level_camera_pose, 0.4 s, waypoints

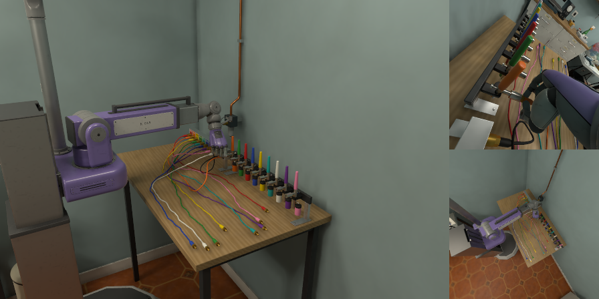R -12 641 1532, -1 99 14, 29 14 -95, 0, tips 12 39 104, 19 57 104, 7 33 70, -8 29 64, -17 31 56. Base. Camera 742, 0 36 93, 100 0 0
R497660633499599514529514405000t500500500i500500500m500500500r500500500l500500500 B500500500

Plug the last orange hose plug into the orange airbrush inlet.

R496660633499599514530513406000t509523481i506477479r500500498l500500501
